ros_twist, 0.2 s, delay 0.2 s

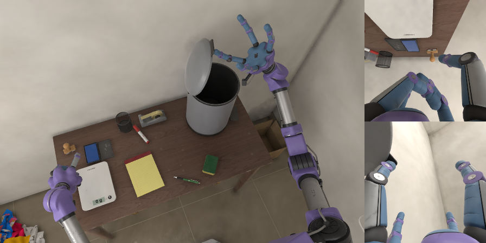R 735 -385 661, 36 62 70, -44 -56 71, 195, tips 0 -108 179, 109 0 179, 0 109 179, -109 0 179. L 806 410 163, 73 -19 -66, -30 78 -55, 100, tips 0 60 179, -26 0 112, 0 -60 179, 16 0 145. Camera 197 173 1434, 40 -24 -89, -48 -88 2

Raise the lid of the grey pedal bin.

right_twist: {linear: {x: 0.037, y: 0.077, z: 0.018}, angular: {x: 0.11, y: -0.03, z: 0.01}}
right_gripper: {position: 0.195}
right_thumb: {thumb_x: 0.000, thumb_y: 0.000, thumb_z: 0.000}
right_index: {index_x: 0.000, index_y: 0.000, index_z: 0.000}
right_middle: {middle_x: 0.000, middle_y: 0.000, middle_z: 0.000}
right_ring: {ring_x: 0.000, ring_y: 0.000, ring_z: 0.000}
left_twist: {linear: {x: 0.043, y: -0.070, z: -0.064}, angular: {x: 0.40, y: 0.12, z: -0.34}}
left_gripper: {position: 0.100}
left_thumb: {thumb_x: 0.000, thumb_y: 0.000, thumb_z: 0.000}
left_index: {index_x: 0.000, index_y: 0.000, index_z: 0.000}
left_middle: {middle_x: 0.000, middle_y: 0.000, middle_z: 0.000}
left_ring: {ring_x: 0.000, ring_y: 0.000, ring_z: 0.000}
